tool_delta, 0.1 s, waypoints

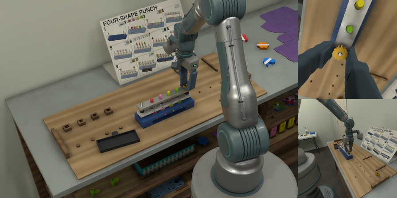R 109 1063 1353, 0 100 0, -58 0 81, 28. Base. Camera 1174, -2 65 76, 100 4 0

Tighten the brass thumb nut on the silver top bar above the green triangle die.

R500500500500500508472 B500500500
